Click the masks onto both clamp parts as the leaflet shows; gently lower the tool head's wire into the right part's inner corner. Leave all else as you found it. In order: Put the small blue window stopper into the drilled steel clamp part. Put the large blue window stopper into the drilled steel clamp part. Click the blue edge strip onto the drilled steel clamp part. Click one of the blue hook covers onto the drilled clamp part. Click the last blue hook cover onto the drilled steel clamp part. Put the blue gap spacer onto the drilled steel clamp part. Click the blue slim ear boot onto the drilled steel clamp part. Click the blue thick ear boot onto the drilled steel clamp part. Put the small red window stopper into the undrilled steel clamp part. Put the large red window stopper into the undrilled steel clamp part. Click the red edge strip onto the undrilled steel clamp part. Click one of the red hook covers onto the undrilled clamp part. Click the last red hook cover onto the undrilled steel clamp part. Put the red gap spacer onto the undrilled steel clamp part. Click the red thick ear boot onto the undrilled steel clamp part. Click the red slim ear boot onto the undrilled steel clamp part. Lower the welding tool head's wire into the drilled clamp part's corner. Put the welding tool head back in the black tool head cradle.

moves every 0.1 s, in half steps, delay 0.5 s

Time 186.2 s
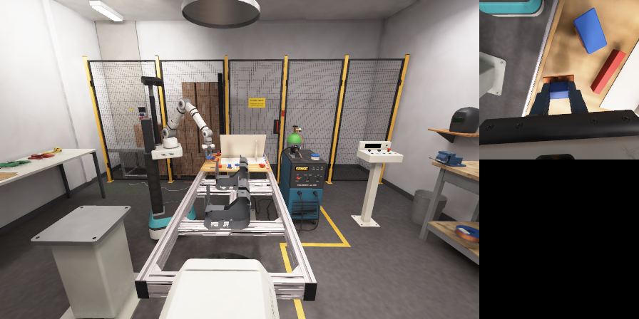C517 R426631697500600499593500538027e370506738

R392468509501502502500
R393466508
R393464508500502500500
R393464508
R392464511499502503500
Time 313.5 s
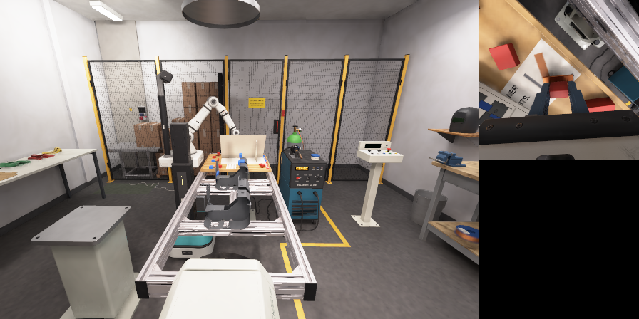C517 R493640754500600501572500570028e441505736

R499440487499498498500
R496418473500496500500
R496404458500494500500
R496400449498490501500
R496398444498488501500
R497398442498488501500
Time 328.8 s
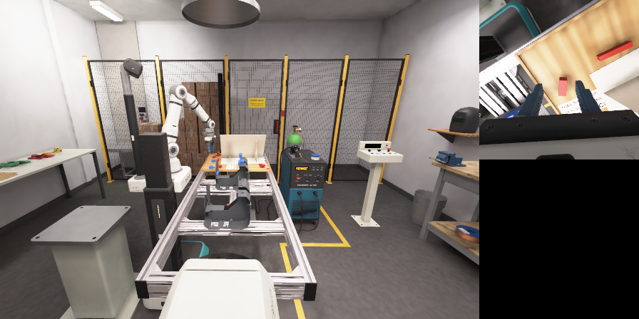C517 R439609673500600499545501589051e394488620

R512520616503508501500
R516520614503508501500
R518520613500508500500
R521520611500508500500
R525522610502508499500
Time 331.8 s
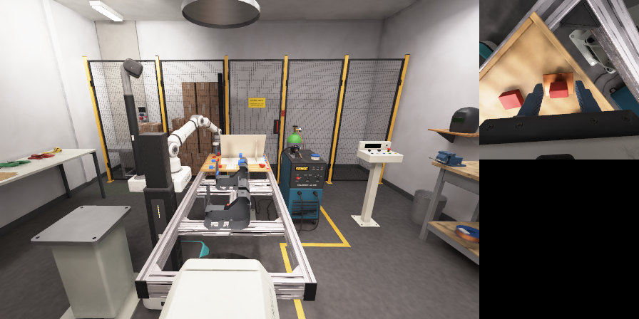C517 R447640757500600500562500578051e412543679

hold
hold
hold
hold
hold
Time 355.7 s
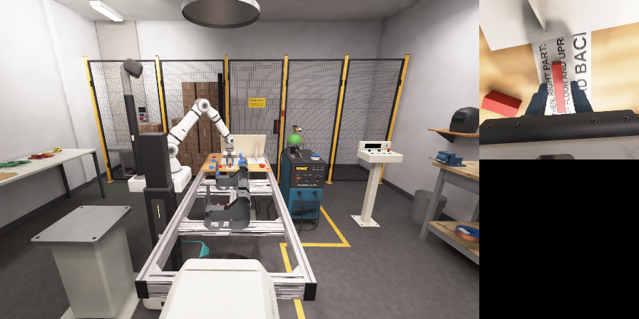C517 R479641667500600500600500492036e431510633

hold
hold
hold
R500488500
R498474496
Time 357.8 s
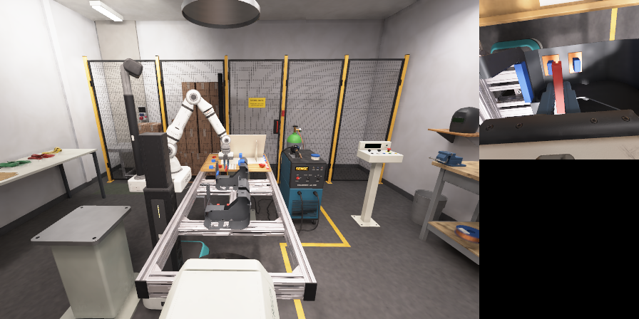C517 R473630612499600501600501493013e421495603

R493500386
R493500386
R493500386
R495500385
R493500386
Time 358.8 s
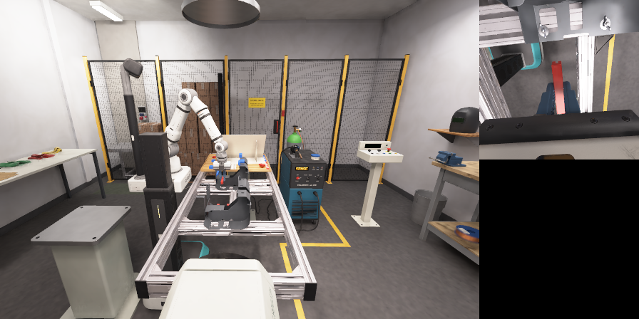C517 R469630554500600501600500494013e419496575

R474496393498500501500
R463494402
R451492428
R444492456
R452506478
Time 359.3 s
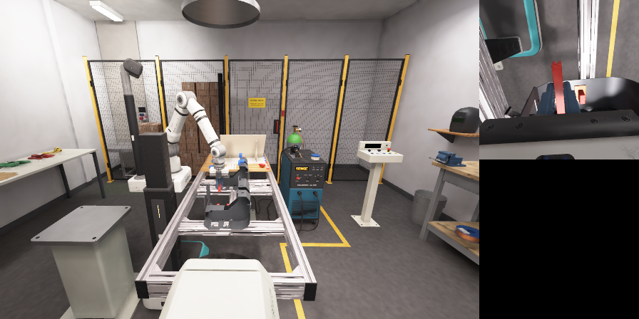C517 R467630524500600501600500495013e418500560

R465524492
R484530499
R496524500
R501514502
hold
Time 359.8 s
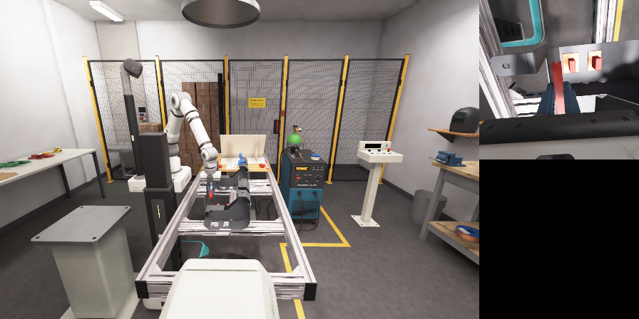C517 R455629508500600500600500495013e413501553

hold
R498498501
hold
hold
R500502500
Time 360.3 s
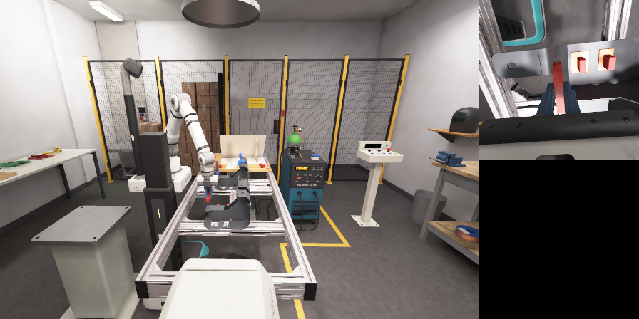C517 R453634507500600500600500495013e414503550

R498506501
R496508502500498500500
R496510502
R498510501
R498510501
R499510498
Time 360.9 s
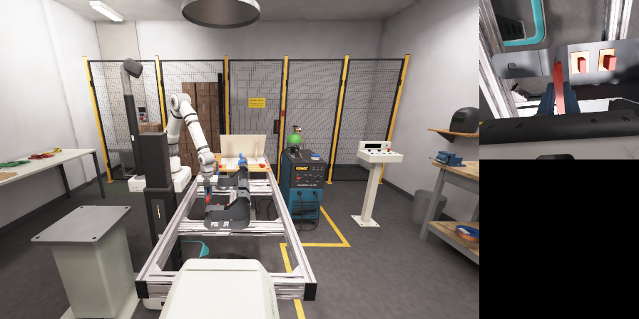C517 R453635507500600500600500495013e414503550

R500510500
R500510500
R500510500
R500510500
R500510500
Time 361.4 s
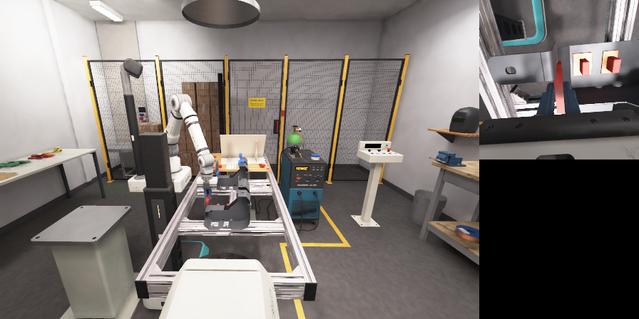C517 R452638508500600500600500496013e415504549

R501508502
R500508500
R500510500
R500512500
R500516500
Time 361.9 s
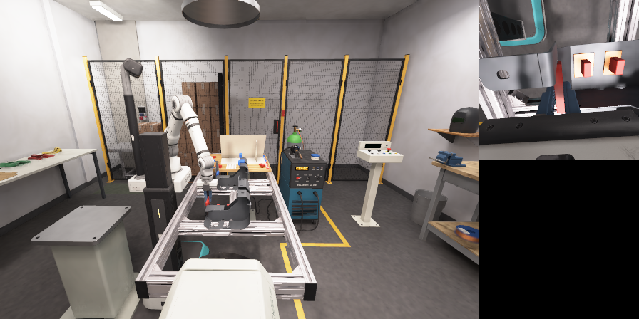C517 R452640508500600500600500496013e416505547

R500520500
R501524502
R502500499
R500500500
hold
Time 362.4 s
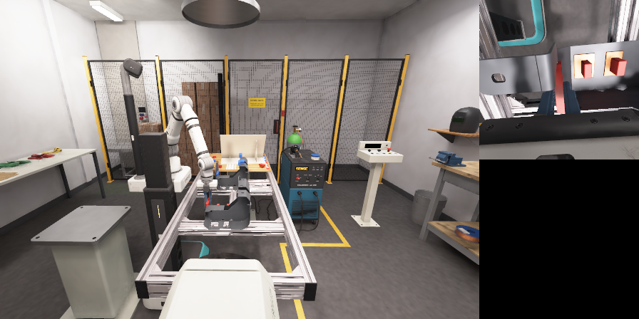C517 R452641507500600500600500496013e416506547

hold
hold
hold
R501498502
R501496502
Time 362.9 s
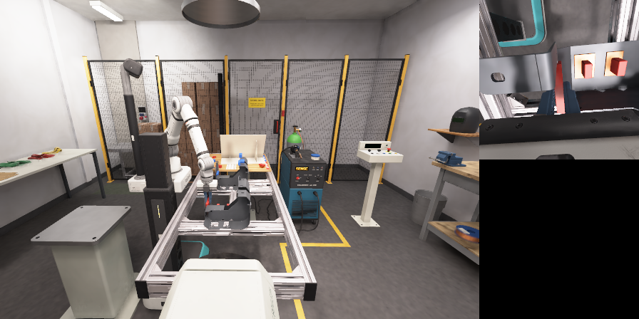C517 R452641507500600501600500496013e416506547

hold
R501500502
hold
hold
R501500502498500501513
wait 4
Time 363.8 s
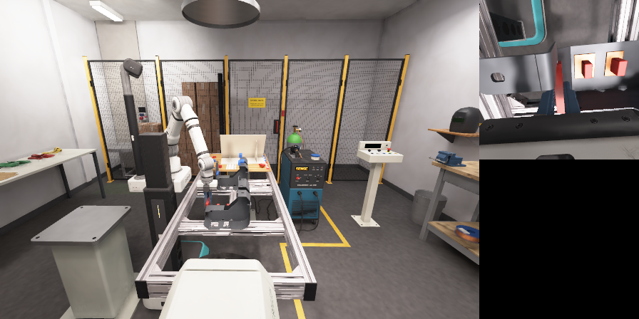C517 R452641507500600501600500496013e416506547

hold
hold
hold
R500486500
R498470501
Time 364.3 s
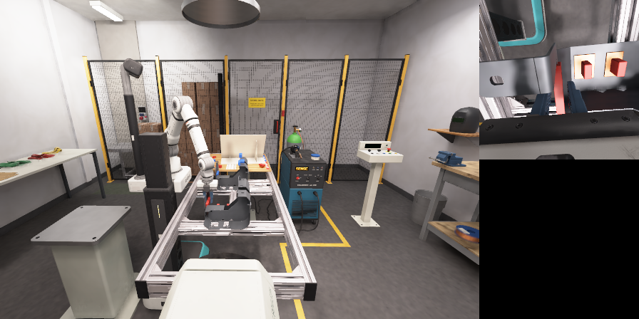C517 R452641508499600500600501495026e417506547

R498442501500498500500
R496420506500496500500
R497404517500494500500
R494400534500492500529
R493410556500488500500
R493428579500486500500
R497450597500484500500
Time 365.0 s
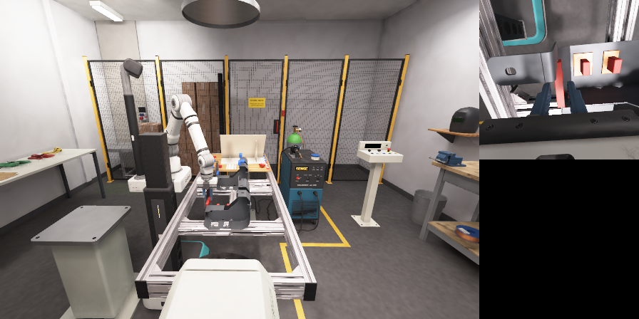C517 R452633508499600500600501496026e412500553

R497466605501484502500
R496478610503486501500
R495486613502486499500
R495490613502484499500
R496494614500484500500
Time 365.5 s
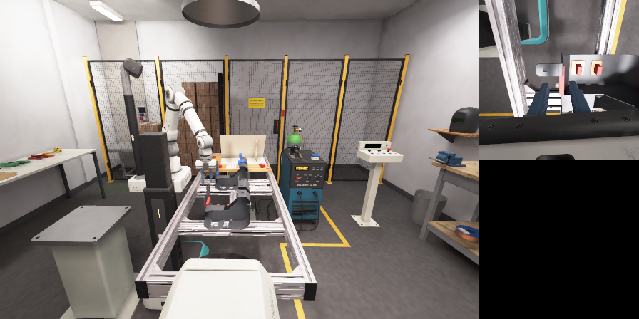C517 R450611521500600499600500506041e399489572

R496498614501484502500
R495500615503484501500
R494500613503486501500
R494502613502486499500
R493504616502484499500
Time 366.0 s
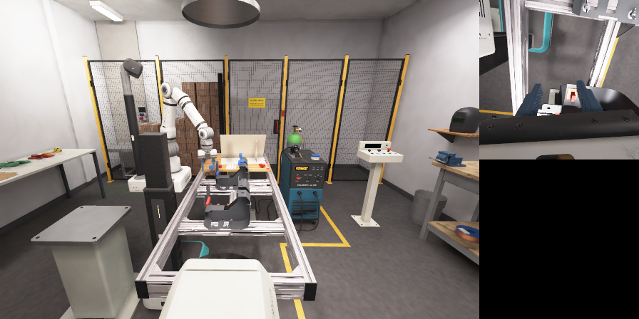C517 R449606550500600499598500520055e388484587

R493506616502484499500
R493506616503486501500
R495508615504486500500
R492510614504484500500
R490512615502484499500
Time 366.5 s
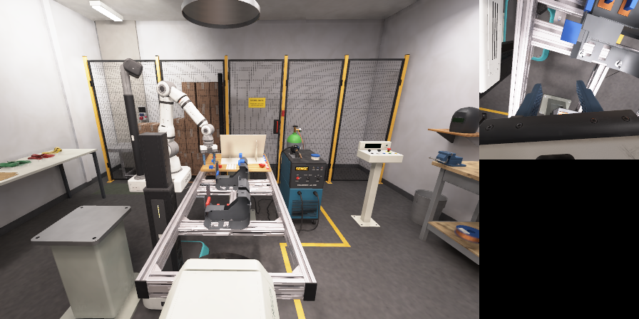C517 R447606579500600498594501533055e380483594

R490512615502484499500
R493512616503486501500
R493512616503486501500
R493514616503486501500
R490514615503484501500
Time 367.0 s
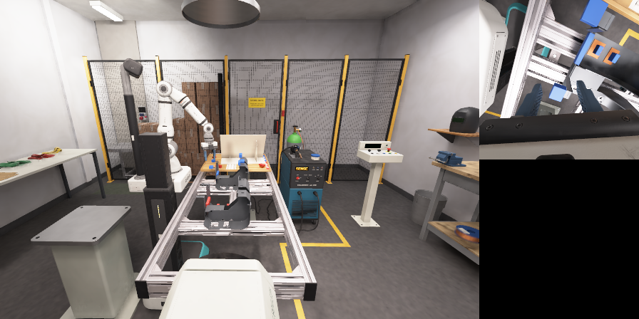C517 R444607608500600499589501546055e380483597

R490516615503484501500
R490516615503484501500
R492518614503486501500
R493518616503486501500
R493520616503484501500
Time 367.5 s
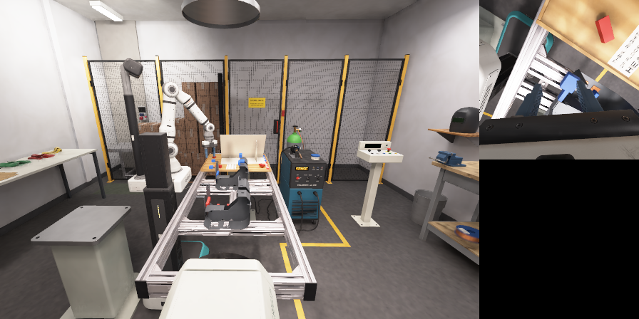C517 R441611637500600498582501558055e388484605

R494520613503484501500
R494522613502484499500
R495522615502486499500
R495524615500486500500
R498524614501484502500
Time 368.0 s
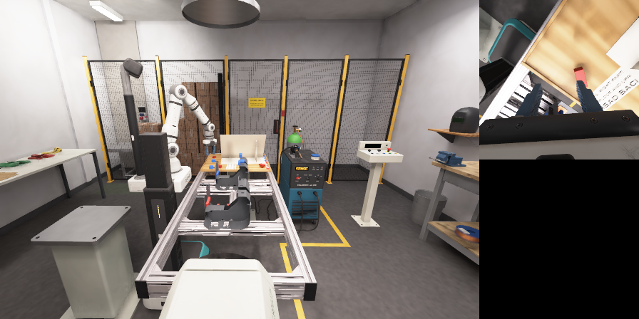C517 R438615666500600499573501568055e396489621

R500524613503484501500
R502524612503484501500
R502526612502486499500
R504528611502488499500
R506528606500490500500
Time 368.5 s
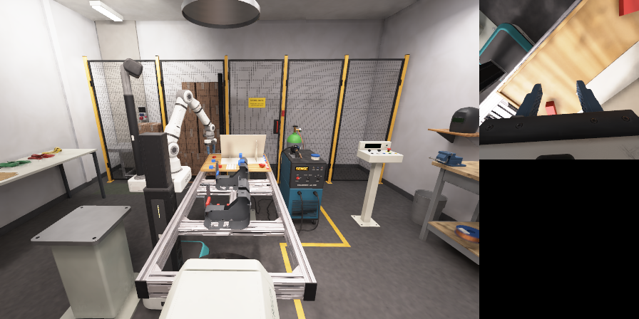C517 R436620695500600498563501578055e402498641

R505530590500492500500
R506532570
R504530540
R501524517
hold
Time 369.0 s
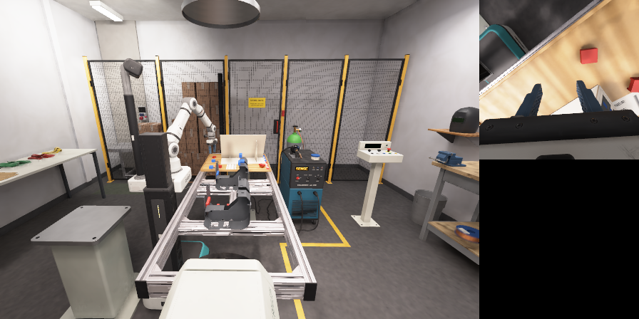C517 R436626724500600499552501585055e405513660

R500504500
hold
hold
R502504499502500499500
R504510498
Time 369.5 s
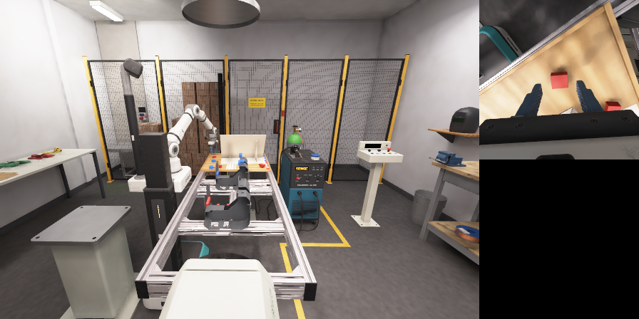C517 R437634737500600498550502586055e406522668

R505520496503500501500
R505528497
R502528499
R500524500
R499516498
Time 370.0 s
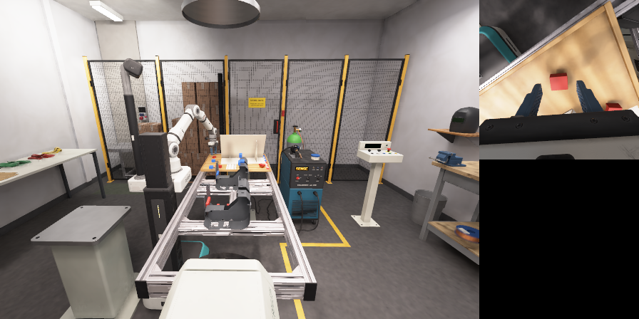C517 R437635737500600499550500586055e407522668

R499510498
R500504500
hold
R500500500502500499460
R500500500500500500460
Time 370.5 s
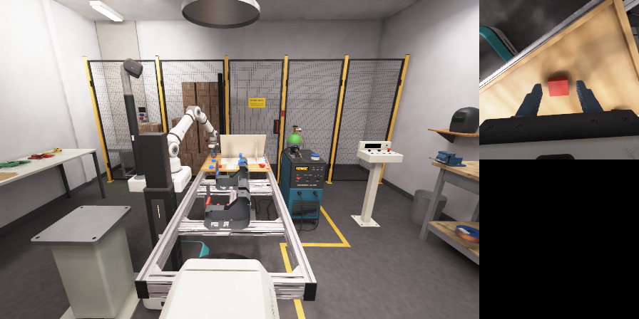C517 R438641736500600500550500586055e408525669

R500500500500500500460
R500500500500500500460
R499500498500500500465
hold
hold
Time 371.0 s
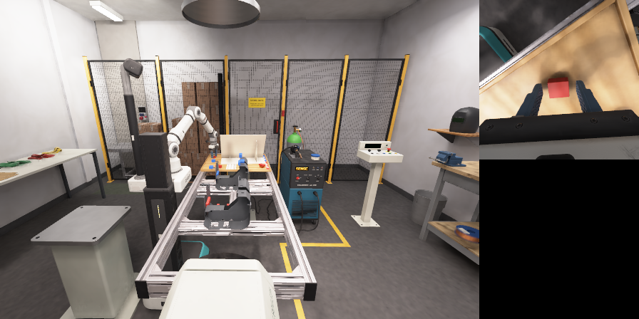C517 R438642736500600501550500586044e408525669

hold
R500486500
R500472496
R500458476
R500452453500498500500
R501452427500496500500
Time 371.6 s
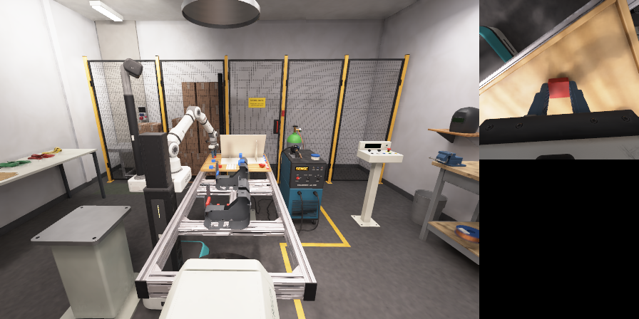C517 R438642736500600500550500586031e408525669

R501456404500494500500
R501462394500494500500
R501464394498494501500
R503468393497494499500
R503468393497492499500
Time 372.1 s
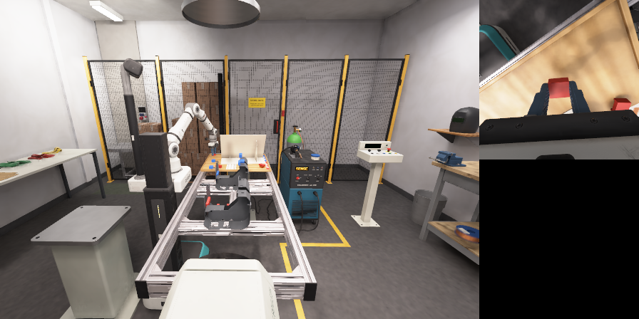C517 R438632728500600501549499587031e407515661

R502468391498492501500
R503468393498492501500
R504470392498492501500
R504472392498492501500
R504472392500494500500
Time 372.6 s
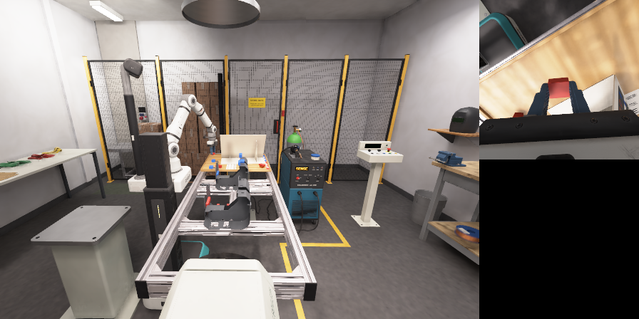C517 R439623700500600501544499590031e403499642

R504472392499494498500
R505474389497492499500
R505476389497492499500
R505478389498492501500
R505478389497492499500
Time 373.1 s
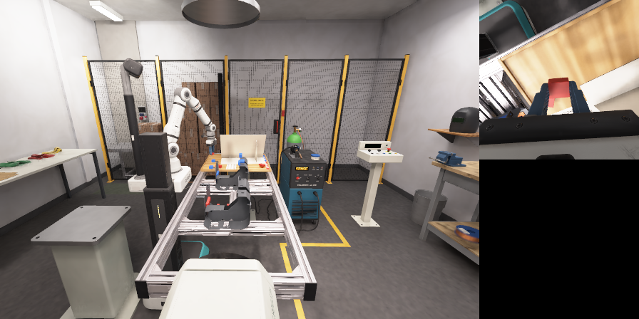C517 R440615672499600501537499593031e398489622

R507480388497492499500
R508482390497492499500
R508484390498492501500
R507486388497494499500
R506488387497494499500
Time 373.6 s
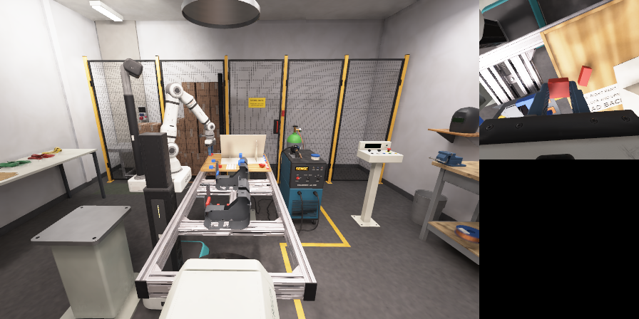C517 R441609643500600501531499595031e388484605

R506490387496492500500
R506492387496492502500
R506494387496492502500
R505496385497492499500
R504498386497492499500
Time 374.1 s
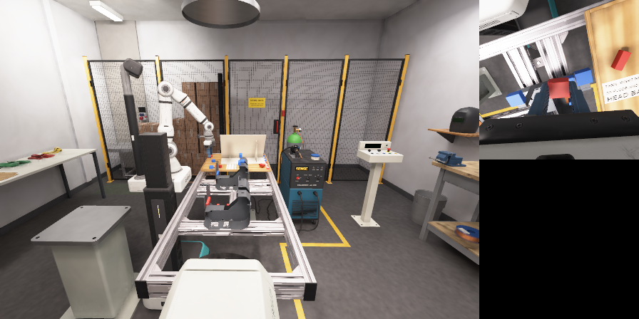C517 R443606618500600502525498597031e379483597

R504500386497492499500
R504500386496494502500
R503500384496494502500
R501502385496492502500
R498504384497492499500
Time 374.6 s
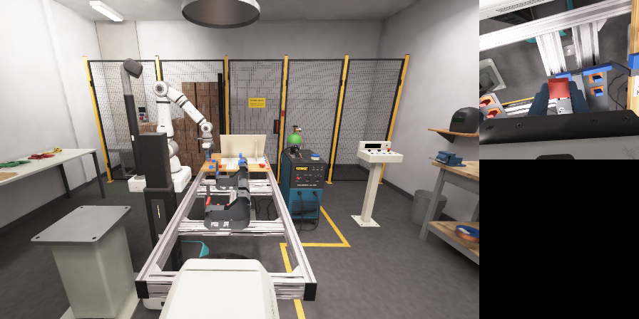C517 R444604586500600502518498598031e376483595

R498504384498492501500
R497506385498492501500
R497506386498492501500
R497510391498494501500
R497514400
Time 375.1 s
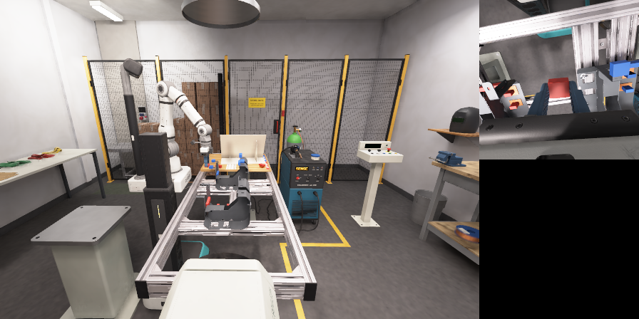C517 R444605557500600501511499599031e384483590

R498526421498498501500
R499534447
R501534473
R502526490
R500514500
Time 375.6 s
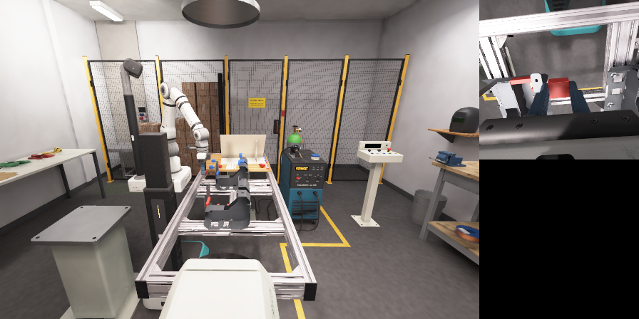C517 R444607529500600502506498600031e393486576

hold
hold
hold
R500500500
R499504503
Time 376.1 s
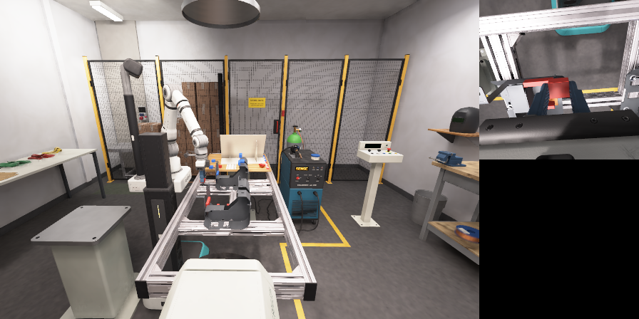C517 R443614522500600501505499600031e398489569

R497508504
R497510504500498500500
R499508503
R498508501
R500510500
R500510500
R501508502
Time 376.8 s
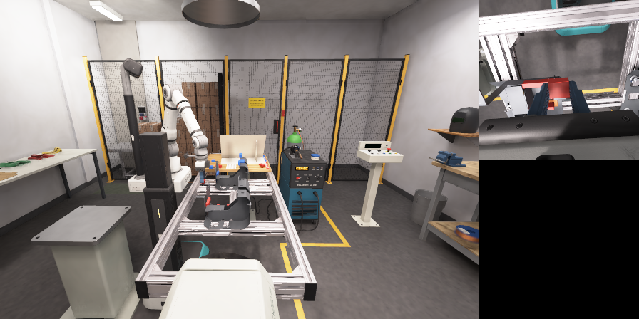C517 R443615523500600501505499600031e399489569

R501512502
R501516502
R500520500
R500524500502500499500
R500500500
